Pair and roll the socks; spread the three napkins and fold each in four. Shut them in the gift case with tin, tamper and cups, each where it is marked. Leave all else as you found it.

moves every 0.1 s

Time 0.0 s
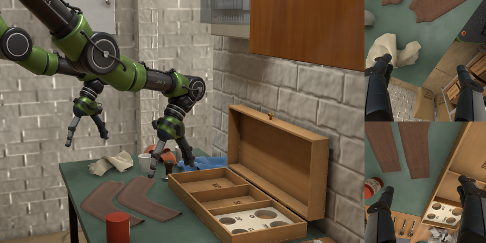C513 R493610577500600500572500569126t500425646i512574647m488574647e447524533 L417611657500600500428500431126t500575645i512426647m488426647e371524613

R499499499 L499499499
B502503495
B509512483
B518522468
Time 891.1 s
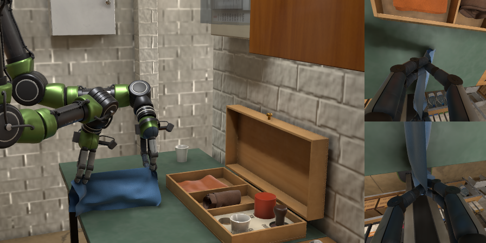C513 R427621582482594471540480410000t500493645i512503646m488503647e394562510 L477618603508598479535478409000t500506645i512497646m488496647e382559620

R492515517494498496500 L492517518492500497500
R492515516494498496500 L492517518492500496500
R492516516494498495500 L493517518492500496500
R492516516494498495500 L493516518492500496500
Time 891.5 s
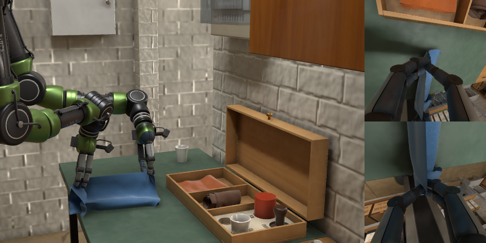C513 R424626587488592464541471413000t500493645i512503646m488503647e398562516 L475624609511595470534468412000t500506645i512497646m488496647e380559622

R493516516493497495500 L493516518492500497500
R493515516493498496500 L493516517492500497500
R492515516494498496500 L493517517492500497500
R492515516494498496500 L493517517492500497500
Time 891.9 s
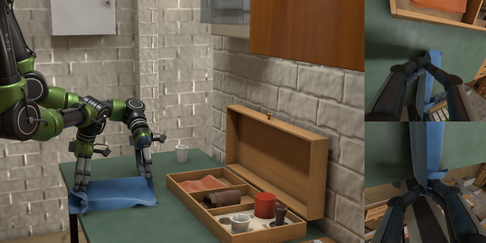C513 R422631593493590456541462417000t500493645i512503646m488503647e400562523 L473630615514591461532458415000t500506645i512497646m488496647e381559625

R492515516494498496500 L493517517492500497500
R492515517494498496500 L493516517492499497500
R492515516494498496500 L493516517493500497500
R492514517494498496500 L493516518493500497500
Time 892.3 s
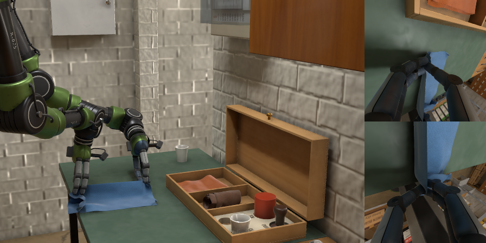C513 R420636598498586449541454421000t500493645i512503646m488503647e402560532 L470636621518586452531449420000t500506645i512497646m488496647e384558629

R492513517495498496500 L493516518493500497500
R493510515496499497500 L494513516494500497500
R494508512497499497500 L495509512496500498500
L498504507
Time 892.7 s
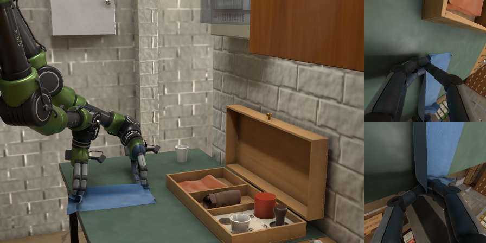C513 R419639603502583445540449424000t500493645i512503646m488503647e403558540 L468640626520582447529443423000t500506645i512497646m488496647e389555634

R497502502
R498501500500500500500
L500499499500500500500
R499500499
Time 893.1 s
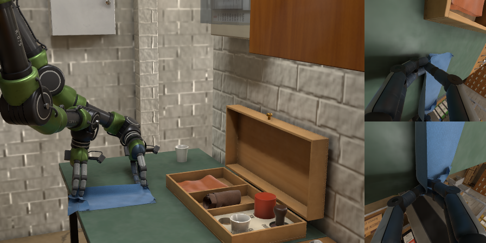C513 R418640604503583444540448425000t500493645i512503646m488503647e404558542 L468641626520582446529442424000t500506645i512497646m488496647e390554635

hold
hold
hold
L500499499501500500500
R498502498502500501500t500520488i500485492m500485492 L500500499503500501500t500480488i500515492m500517490
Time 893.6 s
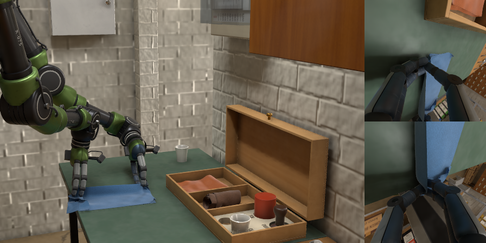C513 R418640604502583444540448425000t500493645i512503646m488503647e404558542 L468641626520582446530443424000t500506645i512497646m488496647e390554635

R497503499504501502500t500506495i500499497m500498497 L500502500505500502500t500495495i500501497m500503496
R497503501508501503500t500490500i500512500m500512500 L499501501508500503500t500511500i500487500m500488499
R497502503511502504500t500486501i500516501m500513500 L499500502512500504500t500515501i500484501m500485500
R497501505514503505500t500484501i500517501m500518501 L498499503516500506500t500517502i500483501m500484501
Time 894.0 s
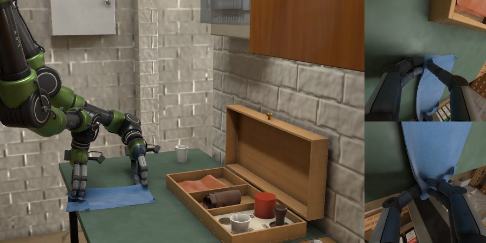C513 R417641605498588452541457420013t500484645i512514646m488513646e403559539 L468641627517588455531452418013t500516645i512486646m488486646e388556633

R497501507516504506500t500491501i500509501m500510501 L497499503519500507500t500509501i500491500m500491500
R497501508518504507500 L497500505521500508500t500503500i500494500m500494500
R497501509519504507500 L497501505521500508500i500496501
R497501508520504507500 L497501505521500508500m500496501
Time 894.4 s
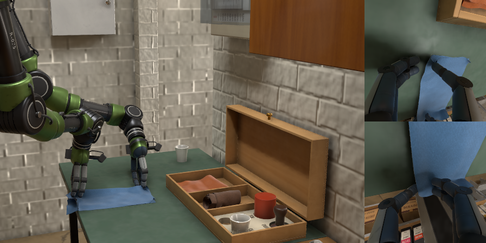C513 R416641609489595471540478411024t500479645i512520647m488520647e402561531 L467642630509597477535475410024t500522645i512481646m488480646e383558628

R498501507520505507500 L498501504521500508500
R499500505519505507500t500498500 L498501502521500508500i500497501
R500500502518504507500t500500499 L499500499520500508500i500497501m500498501
R500500500513503505500t500501500 L500500498514500505500
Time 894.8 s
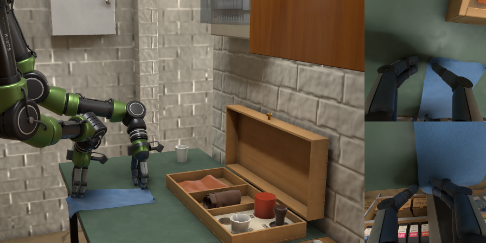C513 R416641611480598493536501407025t500478645i512520647m488520647e400562523 L467642631499600500536500407026t500522645i512478647m488478647e382559625

Lm500501500
R499499500 Li500501500m500502500
L500500500501500500500i500502500
hold
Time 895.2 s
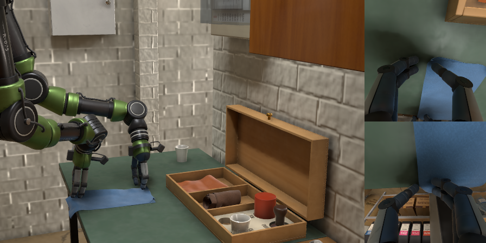C513 R416641611479598497535505406025t500479646i512520647m488520647e400562521 L467642631498600504536505407025t500521645i512479647m488479647e382559624

hold
L499500500
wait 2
R499494499500500499500 L499494500
R499487499500500497500 L499488500t500500501
R499483499501499496500 L500483500
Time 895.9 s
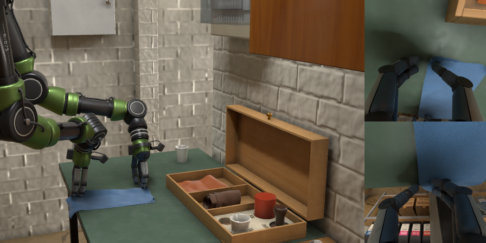C513 R416640611480598497535504406024t500479646i512520647m488520647e399562520 L467641631498600504536505407025t500521646i512480647m488480647e381559623

R499481499501499496500 L499481499499501499500
R501481498501498494500 L499481499499502498500
R504481497502498493500 L499481500500503496500
R510482495503496490500 L499480502501504494500
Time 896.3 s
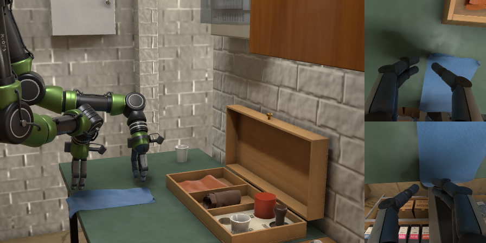C513 R416633611487599498537503407024t500479646i512520647m488520647e398562517 L467634631501600504534503406025t500521646i512480647m488480647e379560623

R517482492504495488500 L499480503503506492500
R525482489505493485500 L498479504504507490500
R531482485505492483500 L498479505505509488500
R536482483505491482500 L498479506506510487500
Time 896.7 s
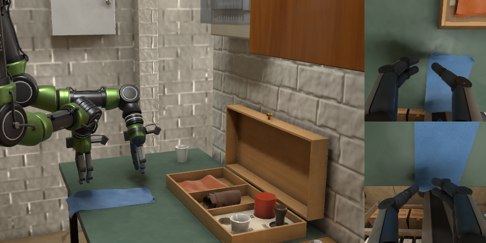C513 R424627608502600503544502410024t500479646i512520647m488520647e395562511 L467628633512599507527504404025t500521646i512480647m488480647e373561622

R540482482505490481500 L498480507507510486500
R541483482505489480500 L498481508508511486500
R541485482504488479500 L497482508508512486500
R539486483502487479500 L497483508509513486500
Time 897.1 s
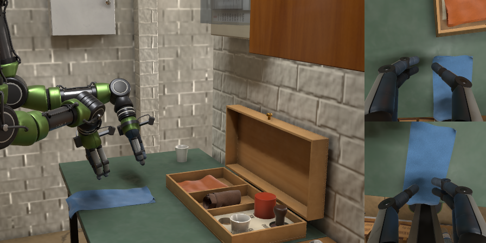C513 R439622602524597511555496416024t500479646i512520647m488520647e392562506 L467621636529595513515508402025t500521646i512480647m488480647e365562620

R536487483501487479500 L497485508510513487500
R533487485500486480500 L497487507511514488500
R529489486499486481500 L497488507512514489500
R527489487497485482500 L496489507512515491500
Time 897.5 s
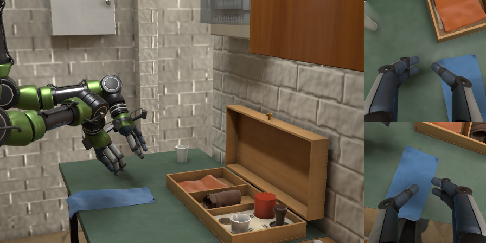C513 R451617597543589517565483426024t500479646i512520647m488520647e389561503 L466616638545588518501519402025t500521646i512480647m488480647e359562618

R525489488496485483500 L496489507513515492500
R523489488494484485500 L495490507513516495500
R522490488492483487500 L495491507514517497500
R522490488490483490500 L494491508513517499500
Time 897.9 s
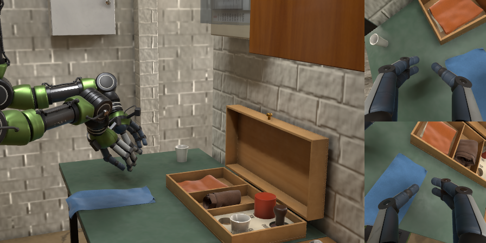C513 R460614593555581522573466441024t500479646i512520647m488520647e388561503 L465613641555581521485534407025t500521646i512480647m488480647e356562617

R523490489489483492500 L494491508513517501500
R523489490489484493500 L493491508513516503500
R522489490488484494500 L493490508513516504500
R521490489488484495500 L493491508512516504500
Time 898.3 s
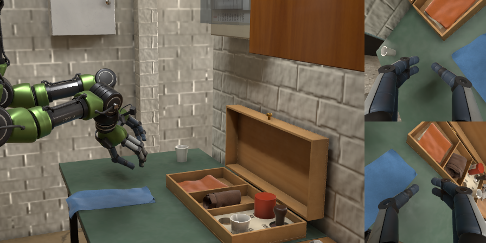C513 R468610589557579523579453461024t500479646i512520647m488520647e390562507 L463610644558579522467547418025t500521646i512480647m488480647e356562617

R520490490488485495500 L493491508512516504500
R518492490488485495500 L493492508512515504500
R517492491488485495500 L493493507512515504500
R515493492488484495500 L493493506512515505500
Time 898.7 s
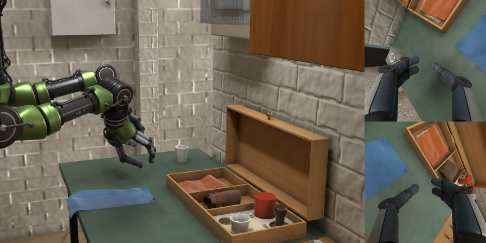C513 R474608586558578523582445483024t500479646i512520647m488520647e394562511 L461607647558578522451556433025t500521646i512480647m488480647e356562617

R514493493488484495500 L494493506512516505500
R512494493488484495500 L494494505512516505500
R510494494488484495500 L494496504513517504500
R507496496487484495500 L494497502513517504500
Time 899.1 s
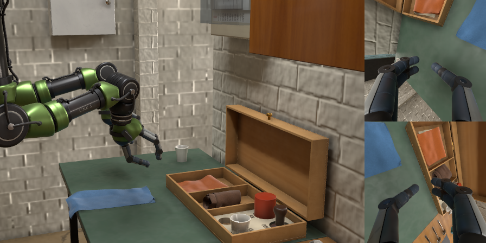C513 R479606584558578523579439507024t500479646i512520647m488520647e397562514 L459605649558578522437561452025t500521646i512480647m488480647e357562617

R505497497487484495500 L495497501513517505500
R503498498487483494500 L496498500513517505500
R501498499487483494500 L496499499513517505500
R499499499487482495500 L496499499514517505500
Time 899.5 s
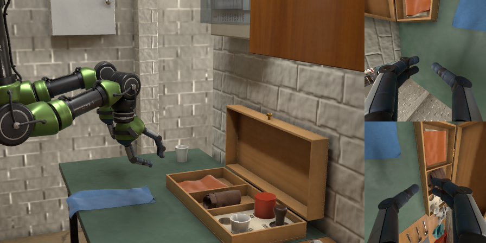C513 R481605583559578523571437531024t500479646i512520647m488520647e399562516 L458605649559578522426563476025t500521646i512480647m488480647e356562617

R498499499486482495500 L496499499514517505500
R499499499486482495500 L496499498514518505500
R498499499486482494500 L496500498514518505500
R498500499486482494500 L496500498514518505500
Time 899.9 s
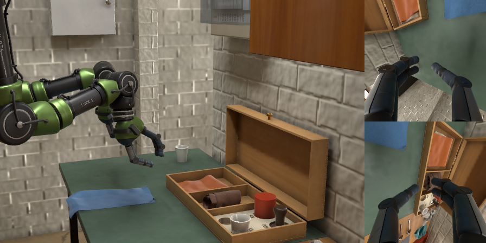C513 R480605583558578523558440555024t500479646i512520647m488520647e400562517 L457605649559578522420560502025t500521646i512480647m488480647e355562616

R498500499487483495500 L496500498513517505500
R498500499491488496500 L497499499509512504500
L499499499505507502500
R499499500498498499500
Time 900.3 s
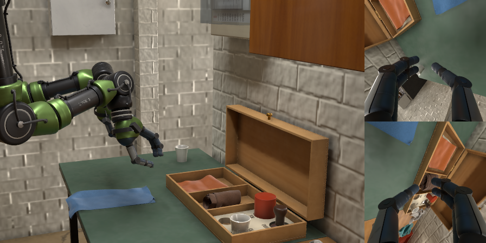C513 R480605583559578523546445570024t500479646i512520647m488520647e400562517 L456605648558578522419555522025t500521646i512480647m488480647e354562616

R499499500
hold
hold
R498499499496494498500t500496500i500503500m500504500 L498499499505506501500t500504500i500496500m500496500
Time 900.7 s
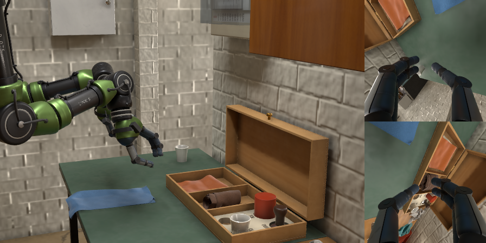C513 R480605583559578522545446571024t500479646i512520647m488520647e400562518 L456605648559578522419554523025t500521646i512480647m488480647e354562616

R498499499491488496500 L497499499509512503500
R497499498488483495500m500503500 L496499498513516505500
R497500498486482495500 L495499498514518505500
R496500498486481494500 L495500498515518505500
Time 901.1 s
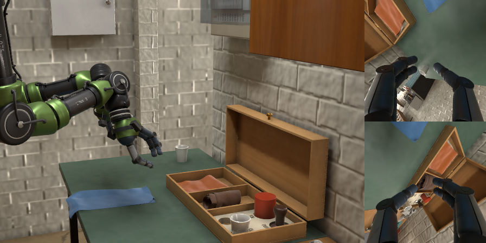C513 R479605583558578523530453583031t500475646i512523647m488524647e399562517 L456605648559578522422547542032t500525646i512476647m488476647e351562616

R496500498486481494500 L495500498514519505500
R496500498486481494500 L496499498514519505500
R496500498486482494500 L495499498514519505500
R496499498486482494500 L495499498515518505500
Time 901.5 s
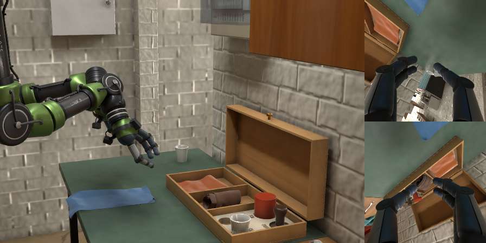C513 R478605582559578523508467594032t500475646i512523647m488524647e398562515 L454605648559578522432533565032t500525646i512476647m488476647e348562616

R495499499486482494500 L495499498515518505500
R495499498486482494500 L495500498515518505500
R495500498486481494500 L495500498514519505500
R495500498486481494500 L494499497514519505500
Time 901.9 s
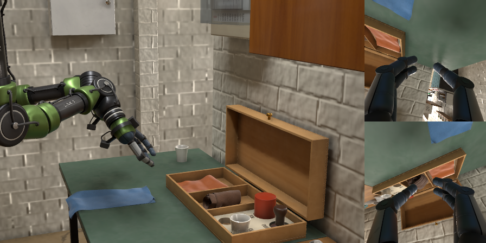C513 R477605582559578523485483597032t500475646i512523647m488524647e396562513 L453605647559578523446517583032t500525646i512476647m488476647e343561617

R495499498486482494500 L494499497514518505500
R495499498486482494500 L494500497514518505500
R494500498486482494500 L493500497514518505500
R493501499486482495500 L492501496514518505500
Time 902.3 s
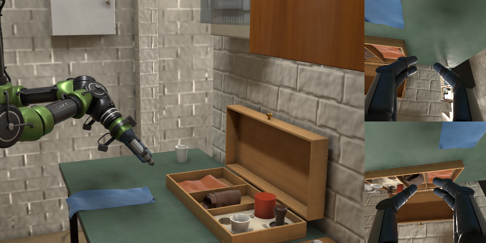C513 R476605581559578522464501593032t500475646i512523647m488524647e394562510 L451605646559578522465500594032t500525646i512476647m488476647e338560617

R491502498487482495500 L491501494514518504500
R489503499487483494500 L491503493514518504500
R488503499487483494500 L490503492514517504500
R487504500487483494500 L489504491513517504500
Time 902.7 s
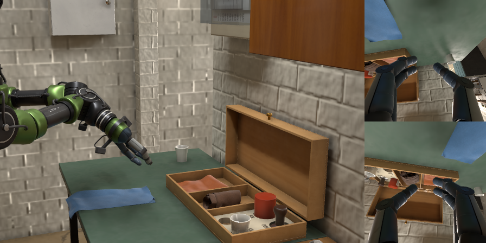C513 R473606581559577522446518582032t500475646i512523647m488524647e393562506 L448606644559577523485482597032t500525646i512476647m488476647e332559618

R485505500487483495500 L489505489513517504500
R484506501488483495500 L489506489513517504500
R484506501488483495500 L489506488513517505500
R483507501488484495500 L489507487513516504500
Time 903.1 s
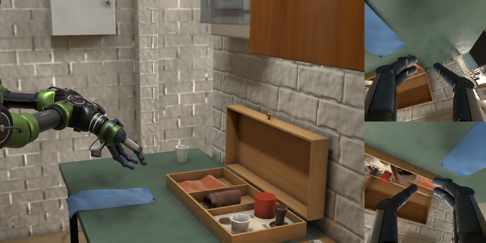C513 R468608582559577522433533566032t500475646i512523647m488524647e391561501 L445608641560577523506467594032t500525646i512476647m488476647e326557620

R483507501488484495500 L489507487512516504500
R483507502488484495500 L490507487512515504500
R484507503489484495500 L490507487512515504500
R484508503489485495500 L491507486512515504500
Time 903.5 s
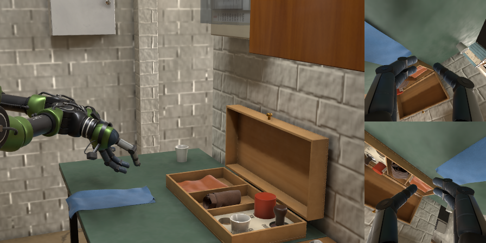C513 R462610582560577522424545547032t500475646i512523647m488524647e391561497 L441610637560577523524455586032t500525646i512476647m488476647e321555624

R485508503490485495500 L491508487511515503500
R486507504490486494500 L493507487511515503500
R487506504490486494500 L494507488511514502500
R488506505490487494500 L495506488511513502500
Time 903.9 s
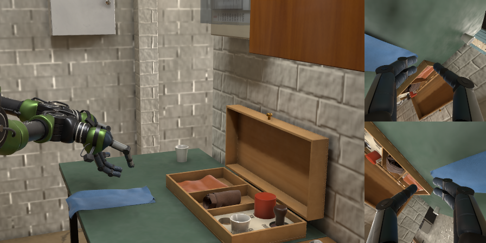C513 R457613584561576523421555528032t500475646i512523647m488524647e392560494 L439613632561576523540445574032t500525646i512476647m488476647e319553627

R489506505491487494500 L495506489511513501500
R490506506492487494500 L497505489511513501500
R490506506492487493500 L497506488510513501500
R491505507492488493500 L497506488510512500500
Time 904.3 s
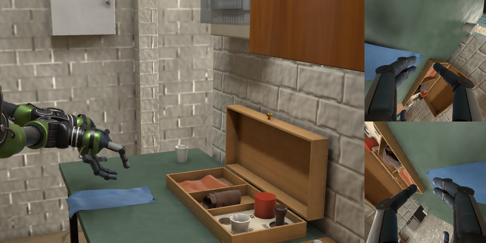C513 R454615586563574524423563510032t500475646i512523647m488524647e393560492 L438615629563574524551437559032t500525646i512476647m488476647e318553630

R490505507493489493500 L498506487510511500500
R491506508493489493500 L498506488510510499500
R491506509494490493500 L499505487509510499500
R491506509494490493500 L499505487509510499500
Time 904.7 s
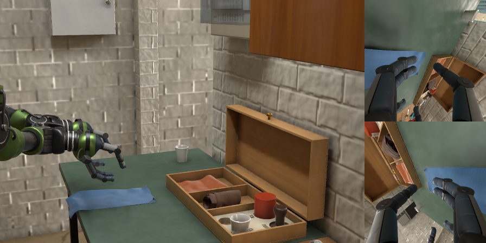C513 R451617588566571526428569495032t500475646i512523647m488524647e395560492 L437617624567571524557431545032t500525646i512476647m488476647e319552634

R491505510495491493500 L500505487509509499500
R491505510495492494500 L501505486509509498500
R491505510495493494500 L501505486508508498500
R492506510496493494500 L501506486507507498500
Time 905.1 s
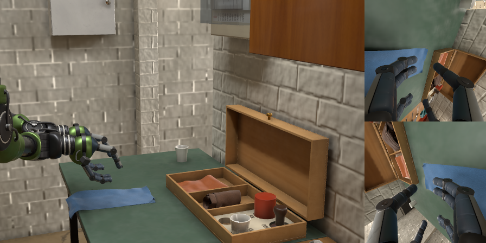C513 R448618592568567529435574483032t500475646i512523647m488524647e396560494 L438618620570567524560426531032t500525646i512476647m488476647e321553636

R493506510496494494500 L502505486506506498500
R495504508498495496500 L502504490504504499500
hold
L500501498501501500500
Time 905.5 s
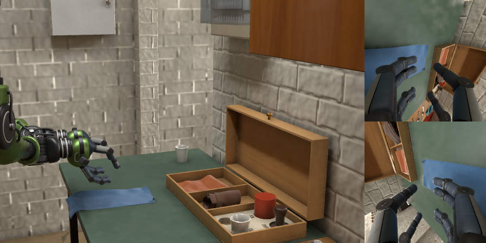C513 R446620595570564531440577477032t500475646i512523647m488524647e397561496 L438620617573564524560424524032t500525646i512476647m488476647e324554638

hold
hold
hold
L499499500
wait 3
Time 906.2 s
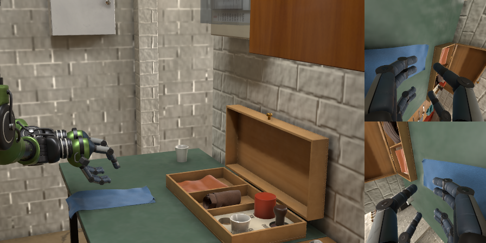C513 R446620595570564531440577477032t500475646i512523647m488524647e397561496 L438620617573564524560424523032t500525646i512476647m488476647e324554638

R500500499 B496500500
B486500500
R499499499 B471500500
B457500499
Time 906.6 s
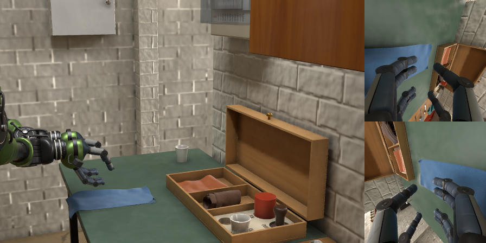C513 R440621592570565531439576477032t500475646i512523647m488524647e391561494 L432620614572565524561424523032t500525646i512476647m488476647e318554636

B448500499
B444500499
B445500500
L503501500 B451500500
